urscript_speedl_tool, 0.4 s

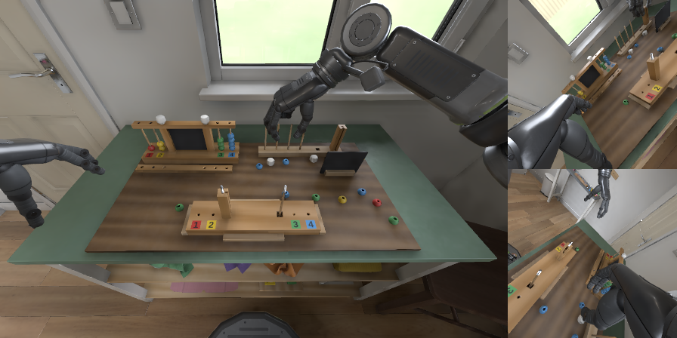R 80 259 367, -1 100 8, -100 0 -3, 34, tips 15 22 124, 24 71 125, 6 72 126, -10 40 66, -22 39 59. L -332 265 196, 0 100 0, -26 0 -97, 96, tips 15 12 123, 21 -106 124, 4 -106 125, -13 -107 122, -28 -104 102. Base. Head 0 37. Camera 488, 0 72 69, 100 0 0

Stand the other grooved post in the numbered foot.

speedl(in_tool([-0.133, -0.192, 0.021, 0.00, -0.23, 0.02]), a=5) # right
rq_move(165) # right
set_thumb([0.000, 0.000, 0.000]) # right
set_index([0.000, 0.000, 0.000]) # right
set_middle([0.000, 0.000, 0.000]) # right
set_ring([0.000, 0.000, 0.000]) # right
set_little([0.000, 0.000, 0.000]) # right
speedl(in_tool([0.000, 0.000, 0.000, 0.00, 0.00, 0.00]), a=5) # left
rq_move(0) # left
set_thumb([0.000, 0.000, 0.000]) # left
set_index([0.000, 0.000, 0.000]) # left
set_middle([0.000, 0.000, 0.000]) # left
set_ring([0.000, 0.000, 0.000]) # left
set_little([0.000, 0.000, 0.000]) # left
set_base([0.000, 0.000, 0.000])
set_head([0.00, 0.00])
